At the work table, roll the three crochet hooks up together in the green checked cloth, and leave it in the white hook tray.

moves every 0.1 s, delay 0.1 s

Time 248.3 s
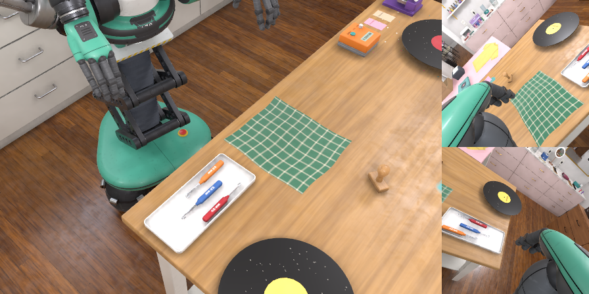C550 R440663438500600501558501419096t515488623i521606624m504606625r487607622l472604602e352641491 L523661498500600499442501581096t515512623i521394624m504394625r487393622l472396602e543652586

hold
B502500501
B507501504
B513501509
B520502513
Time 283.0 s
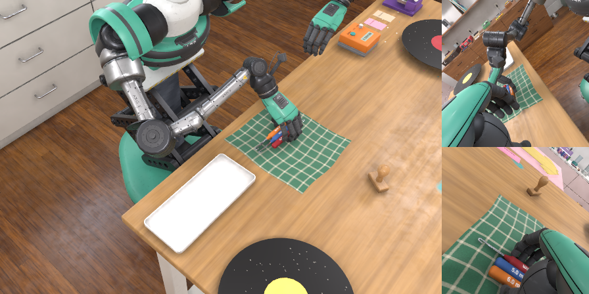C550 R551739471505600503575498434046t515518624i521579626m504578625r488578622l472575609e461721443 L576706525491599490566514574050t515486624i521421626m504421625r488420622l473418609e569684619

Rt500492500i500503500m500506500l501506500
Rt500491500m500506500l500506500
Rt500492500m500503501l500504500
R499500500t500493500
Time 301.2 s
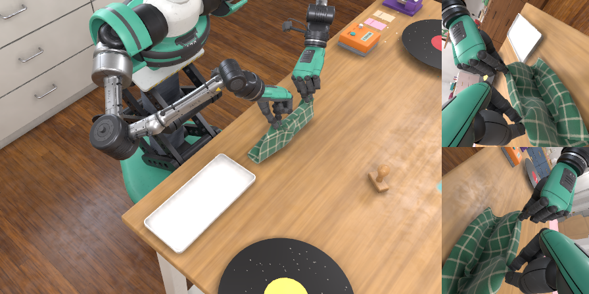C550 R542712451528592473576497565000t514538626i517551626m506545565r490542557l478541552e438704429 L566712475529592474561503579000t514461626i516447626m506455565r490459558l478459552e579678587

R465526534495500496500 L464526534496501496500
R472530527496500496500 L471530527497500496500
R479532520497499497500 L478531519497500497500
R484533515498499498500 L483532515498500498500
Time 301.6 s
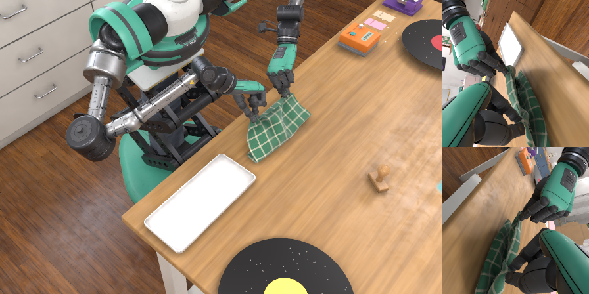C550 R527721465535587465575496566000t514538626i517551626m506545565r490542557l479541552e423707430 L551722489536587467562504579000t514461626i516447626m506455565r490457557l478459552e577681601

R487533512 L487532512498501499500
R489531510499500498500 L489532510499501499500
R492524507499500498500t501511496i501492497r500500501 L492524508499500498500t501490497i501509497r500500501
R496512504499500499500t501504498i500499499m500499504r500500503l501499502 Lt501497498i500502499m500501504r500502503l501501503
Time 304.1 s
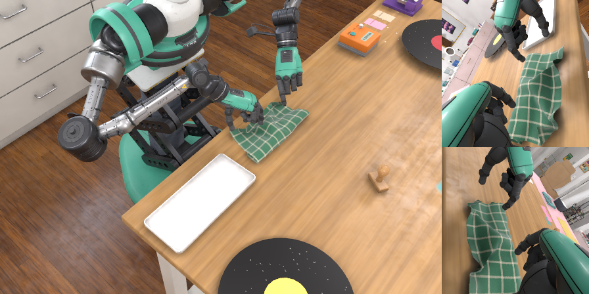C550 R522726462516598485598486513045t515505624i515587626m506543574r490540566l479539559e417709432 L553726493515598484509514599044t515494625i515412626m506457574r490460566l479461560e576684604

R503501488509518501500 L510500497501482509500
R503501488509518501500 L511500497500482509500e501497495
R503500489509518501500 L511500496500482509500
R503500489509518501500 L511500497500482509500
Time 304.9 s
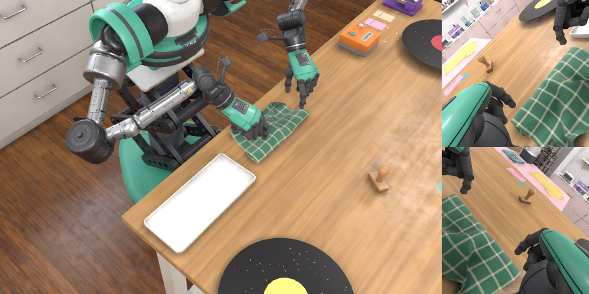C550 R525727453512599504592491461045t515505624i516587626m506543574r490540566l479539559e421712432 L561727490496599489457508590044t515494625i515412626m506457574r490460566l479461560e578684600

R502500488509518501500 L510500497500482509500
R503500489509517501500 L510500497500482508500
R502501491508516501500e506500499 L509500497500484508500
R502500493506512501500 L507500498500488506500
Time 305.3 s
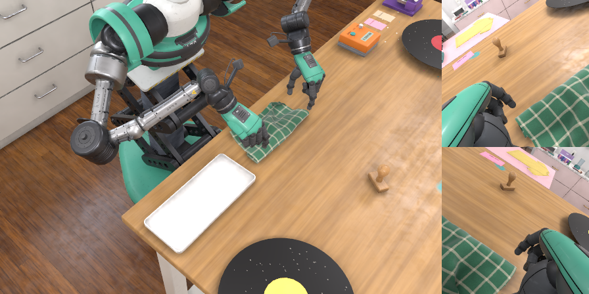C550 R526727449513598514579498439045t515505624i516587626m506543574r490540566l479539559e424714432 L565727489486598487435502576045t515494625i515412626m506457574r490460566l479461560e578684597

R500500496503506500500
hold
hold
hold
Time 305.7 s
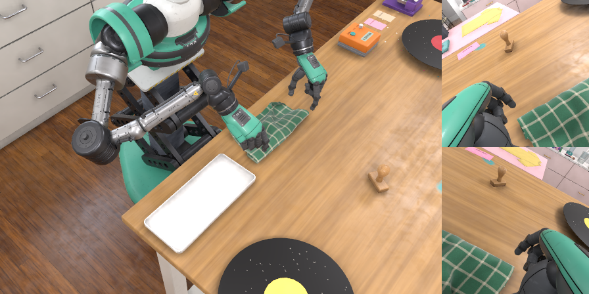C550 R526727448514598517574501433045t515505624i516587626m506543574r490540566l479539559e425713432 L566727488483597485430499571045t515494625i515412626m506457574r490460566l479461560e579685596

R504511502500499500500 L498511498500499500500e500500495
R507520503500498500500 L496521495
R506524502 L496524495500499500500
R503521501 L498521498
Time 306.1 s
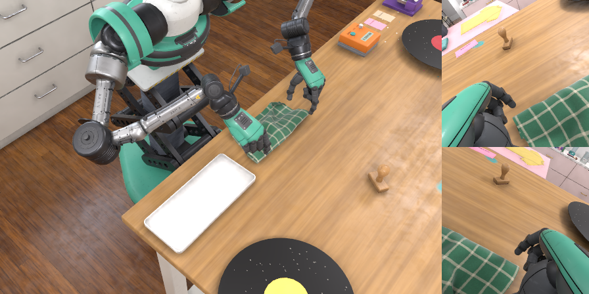C550 R528732449513598517575501434045t515505624i516587626m506543574r490540566l479539559e425714433 L565732487483597485429498570045t515494625i515412626m506457574r490460566l479461560e579685594

R501519500 L499518500
R500516500 L499516501
R499510500 L499510500
R500504500
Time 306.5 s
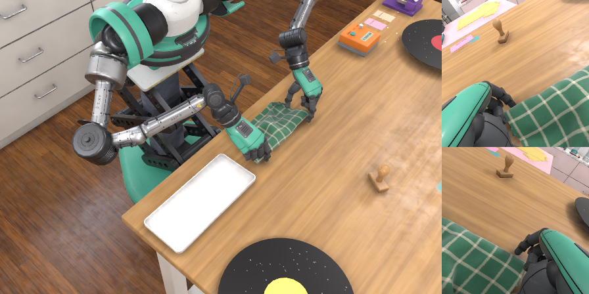C550 R528739449514598518575501434045t515505624i516587626m506543574r490540566l479539559e423717434 L565739487484598485429499570045t515494625i515412626m506457574r490460566l479461560e579688594

hold
hold
hold
Rt500506500i500497500 L500501500t500495500i500504500
R500499500
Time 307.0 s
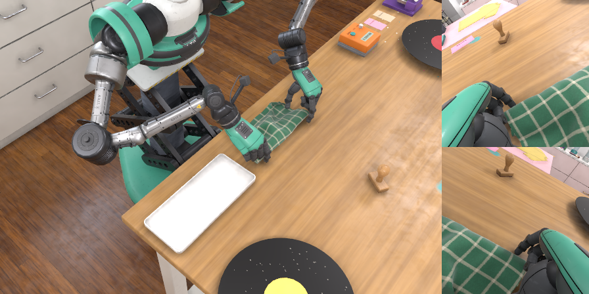C550 R528740449514598517575501434045t515505624i516587626m506543574r490540566l479539559e423717434 L565739487484598484429500570044t515494625i515413626m506457574r490460566l479461560e579688594

hold
Rt500504500i500496500 L500500501t500496500i500504500
Rt500504500i500496500 Li500504500
Lt500497500i500504500
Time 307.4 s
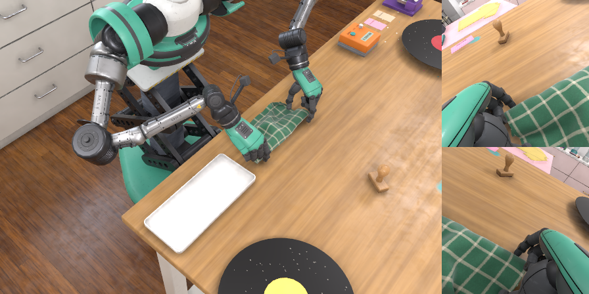C550 R528739449514598517575501434036t515512624i516583626m506543574r490540566l479539559e423717434 L565739486484598485429499570038t515488625i515415625m506457574r490460566l479461560e579688594

Rt500503500i500496500 Lt500497500i500505500
R499500499t500503500i500495500
Rt500503500 Lt500497500i500505500
Rt500504500i499494500 Lt500497500i500505500
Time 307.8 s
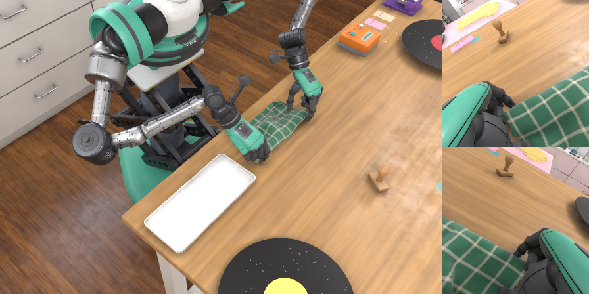C550 R528739448514598517575501434030t515516624i516578626m506543574r490540566l479539559e423717434 L565739487484598485429499570033t515485625i515418625m506457574r490460566l479461560e579688594

Rt500504500i499494500 Lt500497500i500505500
Rt500504500i500494500 Lt500497500i500505500
Rt500504500i500493500 Lt500496500i500505500
Rt500504500i500493500 Lt500496500i500505500
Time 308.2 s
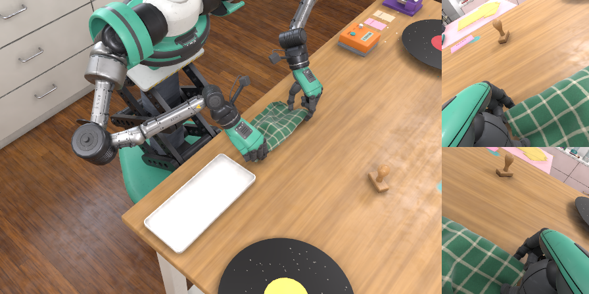C550 R528739448514598517575501434022t515520624i515572626m506543574r490540566l479539559e423717434 L565739487484598485429499570028t515482625i515422626m506457574r490460566l479461560e579688594

Rt500504500i500493500 Lt500496500i500506500
Rt500505500i501492499 L500501501t500496500i500506500
Rt500505500i501492499 Lt500496500i500506500
Rt500505500i501493500 Lt500495500i500507500
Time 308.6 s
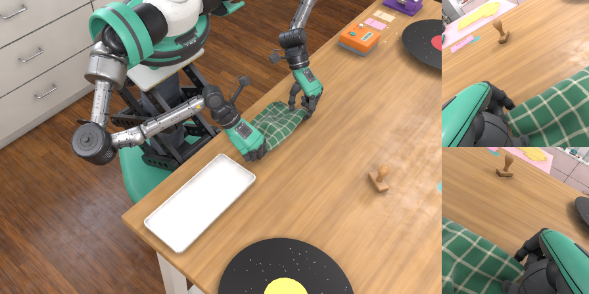C550 R528739448514598517575501434015t515524625i515565626m506543574r490540566l479539559e423717434 L565739487484598485429499570022t515478625i515425626m506457574r490460566l479461560e579688594

Rt500505500 Lt500495500i500507500
Rt499505500i500495500 Lt500495500i500508500
Rt499505500i500493500 Lt500495500i500508500
Rt500505500 Lt500495500i501509499
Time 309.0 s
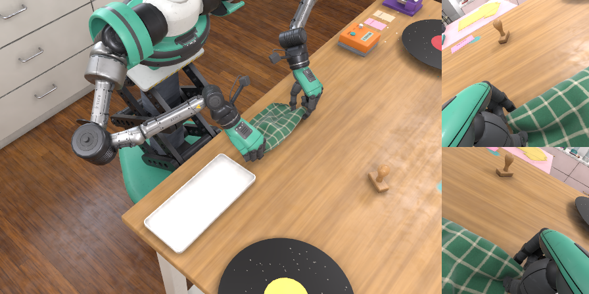C550 R528739448514598517575501434004t515531625i516557626m506543574r490540566l479539559e423717434 L565739487484598485429499570013t515471625i515431626m506457574r490460566l479461560e579688594

R499500499t500506500i501493499 Lt500496500i501510499
Rt500506500i501493498 Lt500495500i501509499
Rt500507499 Lt500495500i501507500
Rt500508499 Lt500495500i501506500
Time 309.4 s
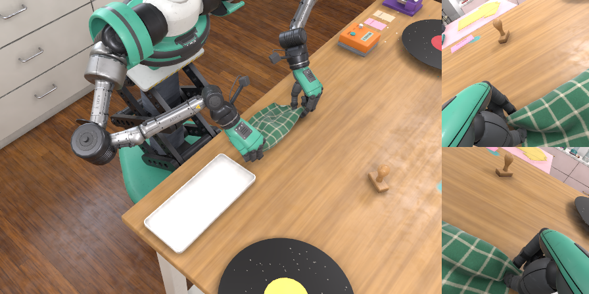C550 R528739448514598517575501434000t515535625i517552626m506543574r490540566l479539559e422717434 L565739487484598485429499570004t515467625i515440626m506457574r490460566l479461560e579688594

Rt500505498i501497499 Lt500494500i501506500
Rt500509497i501492497m500500498r500500498l500500499 Lt500494499i501507499
Rt501514495i502487495m500500497r500500497l501500497 Lt500493499i501508498
Rt501515495i502486495m500500497 Lt500492499i501508498
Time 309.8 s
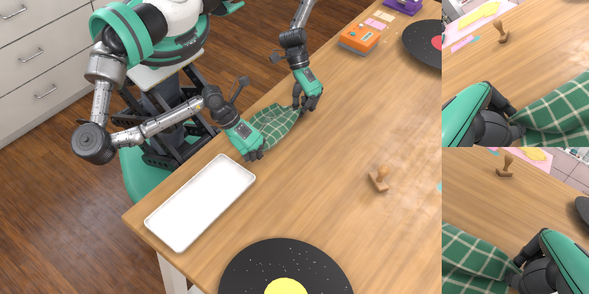C550 R528739448514598517575501434000t515536625i516552626m506543573r490540565l478539559e422717434 L565739487484598485429499570000t515462625i516444627m506457574r490460566l479461560e579688594

Rm500500497r500500497 Lt500495498i501506498
Rm500500497r500500497l501500498 Lt501491497i502511497m500500499r500500498l500500499
Rm500500497l500500498 Lt501486495i502516495m500500497r500500497l500500497
Rm500500497r500500497l500500498 Lt501484495i502515495
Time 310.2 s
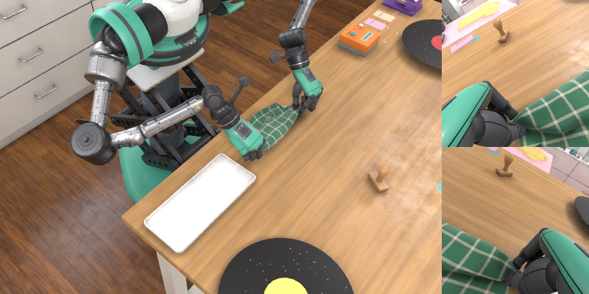C550 R528739448514598517575501434000t515536625i517551625m506543569r490540562l479539556e422717434 L565739487484598485429499570000t515462625i517447626m506457574r490460565l479461559e579688594

Rm500500497r500500497l500500498 Lm500500497r500500497l501500497
Rm500500497l500501498 Lm500500497r500500497l501499497
Rm500500497r500501497l500501498 Lm500500497r500500497
Rm500500497 Lm500500497r500500497l500500498
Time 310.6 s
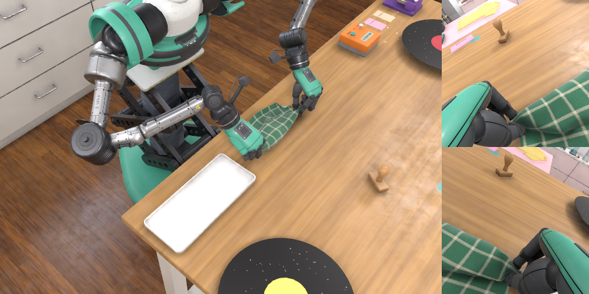C550 R528739448514598517575501434000t515536625i517551625m506543566r491540559l479540553e422717434 L565739487484598485429499570000t515462625i516447626m506457570r491460561l479460555e579688594

R500495500m500501498l500501499 L500497500m500500497r500500497l500500498
R501486501r499501499l500501499 L499488499m500500497l500500498
R502476501m500501499 L499477499t501486495i502513495m500500497r500499498l500499498
R501469501r499501499l500501499 L499468499500500500500t501489497i501509497e500486497
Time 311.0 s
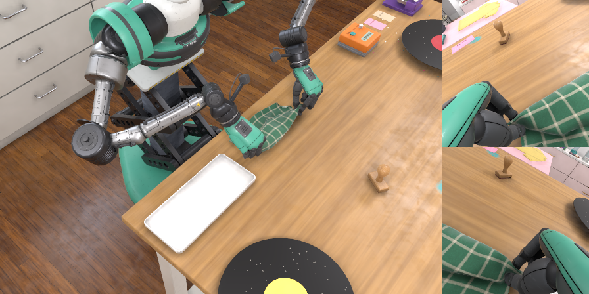C550 R528736448514598517575501434000t515536625i517551625m506544563r490541557l478541551e423717434 L565736487483598485429499570000t515462625i516447626m506457566r491460558l479460553e579688594

R500466501r500502499 L500466500m500499499r499498499l500499499e500485498
R500466501 L500466499i501509497e500486498
R500474500 L500475500
R500486500 L500486500t501487496r500499500
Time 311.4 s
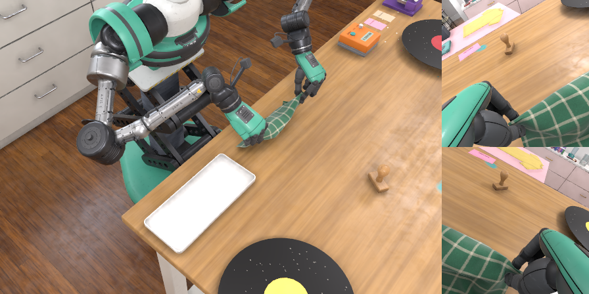C550 R528723448514598517575501434000t515536625i517551625m506545563r490543556l478542551e428713432 L565723486484597485429499570000t514462626i516448626m506456564r490458557l479459552e579683593

hold
Li502510497
hold
Lm500500499
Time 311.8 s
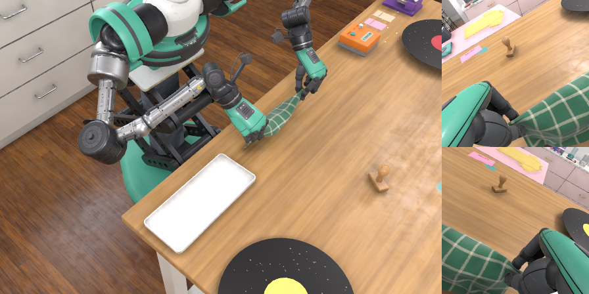C550 R528722448514598517575501434000t515536625i517551625m506545563r490543556l478542551e429712432 L565722486483598485429498570000t514462626i517448626m506456564r490458557l478459552e579682593

Lt501486496i501511496r500499499
Li501511496
Li502512496m500499499
hold
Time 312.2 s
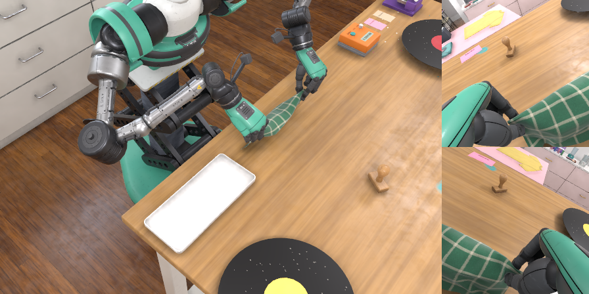C550 R528722448514598517575501434000t515536625i517551625m506545563r490543556l478542551e429712432 L565722486483598485429499570000t514461625i516446626m506456563r490457557l478459552e579682593

Ll500499499
Lt502486495i502513495
R500499499 L499499499
R494493491 L494493491500500499500i502514495
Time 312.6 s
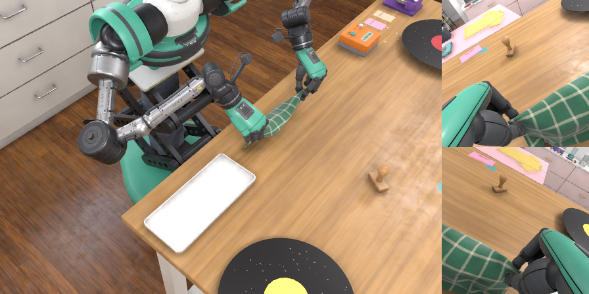C550 R528722448514598517575501434000t515536625i517551625m506545563r490543556l478542551e429712432 L565722486483598485429498570000t515461625i517446626m506455563r490457556l478458551e579682593

R486485480499500499500 L487485480499500498500t501486495
R478481470498500498500 L479482470498500498500
R474483464498499497500 L474484464498499497500e501489455
R471489459497499497500 L471490459497499497500t502485495i502515495e498489450
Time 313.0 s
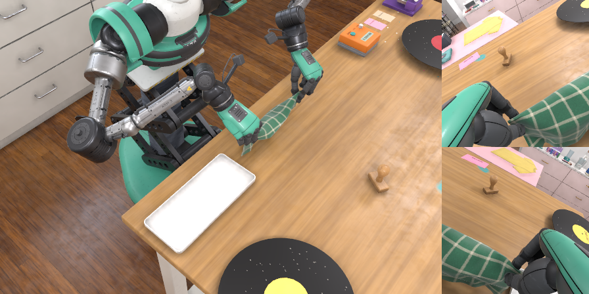C550 R522716440515598516575499434000t515536625i517551625m506545563r490543556l478542551e423709431 L559717478485598484429501570000t515461625i517447626m506455563r490457556l478458551e580680585

R469495455497500497500 L469495455497500497500e494491446
R468498453497500497500 L467499454497500497500t501484494e490494445
R467499452497500497500 L466500454497500496500e486496445
R467499452497500496500 L467500454496499496500i501514495e482497447
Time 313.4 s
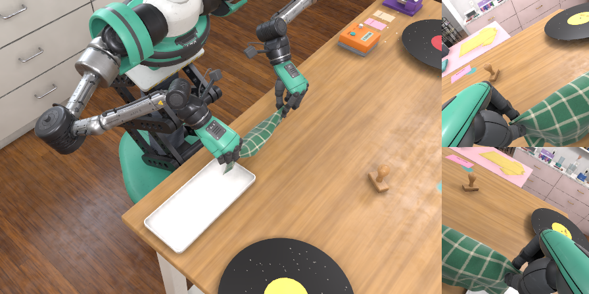C550 R510714422519597512576493435000t515536625i517551625m506545563r490543556l478542551e405703434 L546715460489597480428506569000t516462626i518448626m506455563r490457556l478458551e577676564

R467499453497500496500 L467500453496500497500e478497449
R467498453497499497500 L467499453496500497500e474497451
R467498453496499497500 L467499454496500496500e470500452
R467499452496500497500 L468499454496499496500e467500455
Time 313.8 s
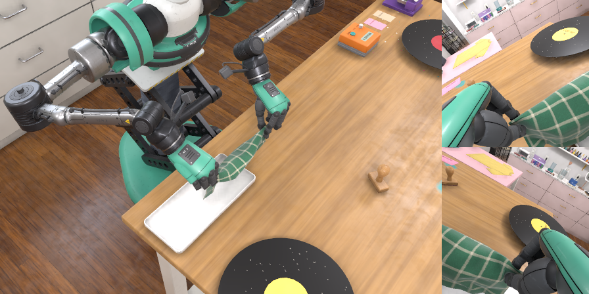C550 R497714403524597509576487436000t515536625i517551625m506545563r490543556l478542551e389689440 L533715441494597476429512569000t516462625i519448626m506455563r490457556l478458551e568675543

R467500453497500497500 L468501454496499497500e464500458
R471500458498500497500 L472500458496500497500e465500465
R475499465498500497500 L477499465497500497500e469501473
R485499479 L486499479
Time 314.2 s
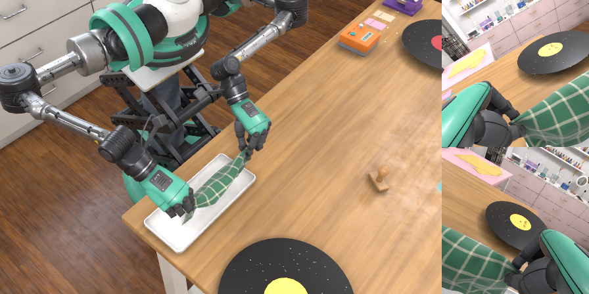C550 R485714385528596505575482437000t515536625i517551625m506545563r490543556l478542551e383678445 L521715423498596472429518568000t516462625i519448626m506455563r490457556l478458551e554675526

R493500492 L494500492
R500499499499501500500
R501499501
L501499501499500500500
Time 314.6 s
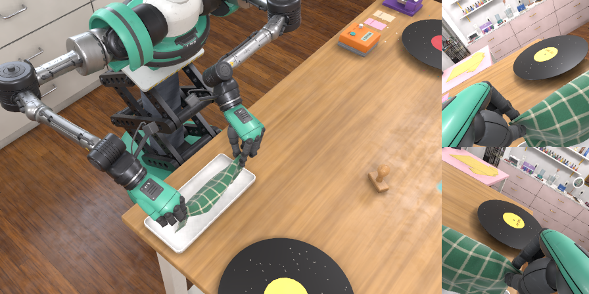C550 R482714381529596504575480437000t515536625i517551625m506545563r490543556l478542551e383677446 L518715420499596471429519568000t516462625i519448626m506455563r490457556l478458551e549675522

hold
hold
hold
R500499501500499500500
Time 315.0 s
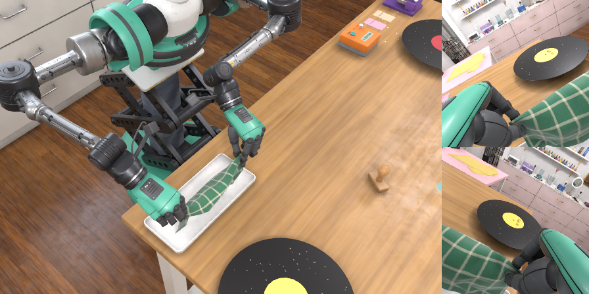C550 R482714381529596504574480436000t515536625i517551625m506545563r490543556l478542551e383677446 L518715420499596471429520567000t516462625i519448626m506455563r490457556l478458551e549675522

hold
hold
hold
hold
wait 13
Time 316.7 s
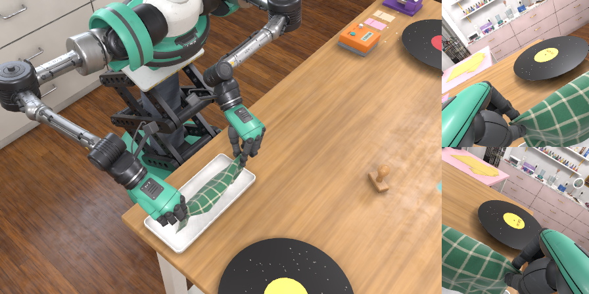C550 R482714381529596504575480437000t515536625i517551625m506545563r490543556l478542551e383677446 L518715420499596471429520567000t516462625i519448626m506455563r490457556l478458551e549675522

hold
hold
hold
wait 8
R499512501 L499512501
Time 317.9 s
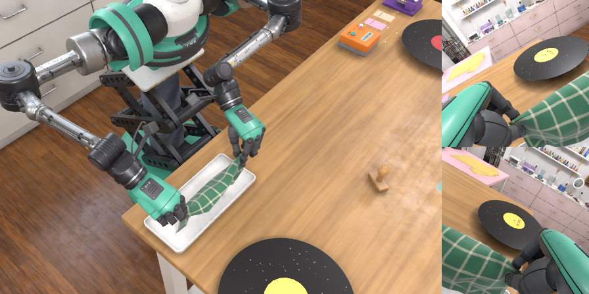C550 R482714381529596504575480437000t515536625i517551625m506545563r490543556l478542551e383677446 L518715420499596471429520567000t516462625i519448626m506455563r490457556l478458551e549675522

R497524502 L497524502
R494531505 L494531505
R491527508 L491527508e503521500
R488522511 L488522512e503520500
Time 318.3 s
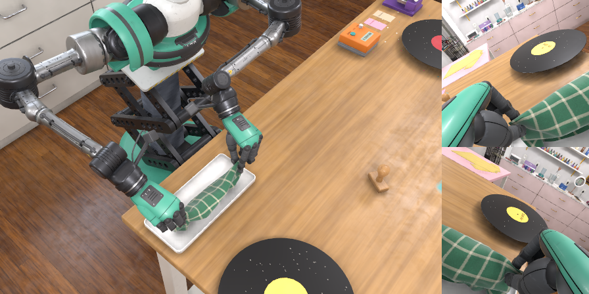C550 R481723382529596504575480437000t515536625i517551625m506545563r490543556l478542551e382675447 L517724421499596471429520568000t516462625i519448626m506455563r490457556l478458551e549679521

R485518513 L486518514
R484514513500500501500 L485514513500500501500e501514500
R484513513501500502500 L485513513501500501500e500518500
R487513512502500503500 L487513512503500502500e499517500
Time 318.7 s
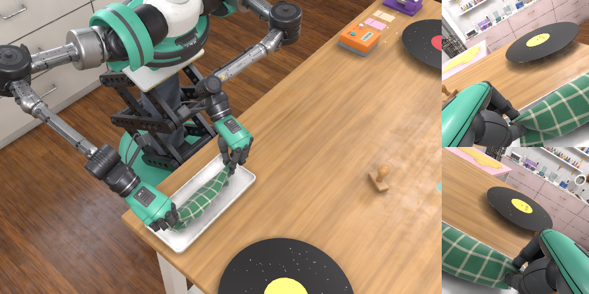C550 R475731387529596504575480437000t515536625i517551625m506545563r490543556l478542551e379670451 L511731426498596471429519567000t516462625i519448626m506455563r490457556l478458551e550686522

R491513509503500504500 L490512509504500503500
R496513504504500505500 L495513504504500505500
R501513499505500505500 L500513499504500505500
R503508498
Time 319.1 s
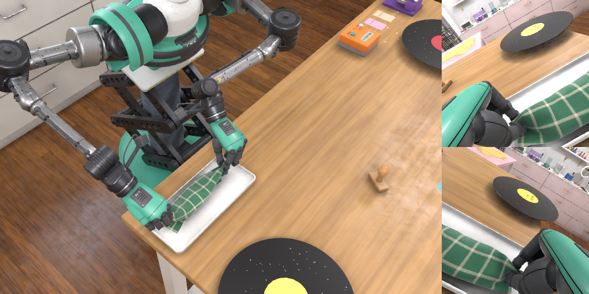C550 R472736391523597508576487436000t515536625i517551625m506545563r490543556l478542551e379667452 L508736429494597476428513568000t516462625i519448626m506455563r490457556l478458551e550691522

L502503499
hold
L500500501
hold
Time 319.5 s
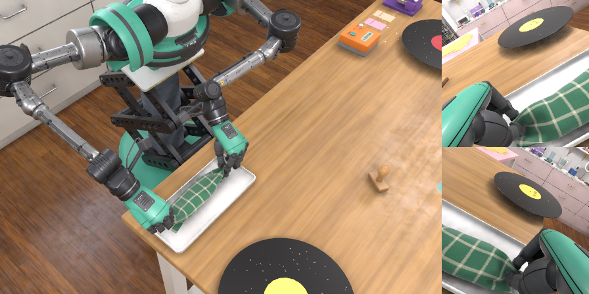C550 R472737390522597510576490436000t515536625i517551625m506545563r490543556l478542551e380669451 L508738429492597477428511568000t516462625i519448626m506455563r490457556l478458551e550692522

hold
R500500500t501513496i502490496m500500501r500500501l500500501 Lt501485495i500511495m500500501l500501501
Rt500505498i500499499m500499505r500499502l501498502 Lt500495498i499502499m500501505r500502504l501502502
Rt500496499i499511500m500498508r500498505l501497507 Lt500506499i497490500m500503508r500504505l500501505
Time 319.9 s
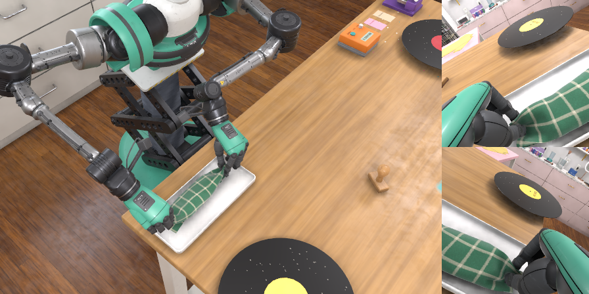C550 R472737390522597510576490436000t515536625i517550625m506545563r490543556l478542551e380669451 L508738429492597477428511568000t515463625i518448626m506455563r490457556l478458551e550692522

Rt500493499i498518501m500500506r500498508l501498507 Lt500509499i497483501m500501507r500502505l500502505
Rt500492500i498518500m500500506l500499506 Lt500510499i497482499m500500506
Ri499508499m500500505r500499505 Li499492499r500500502l500500502
Rt500498500i500500499m500500503r500500502 Lt500505500i500500499r500500502l501500502
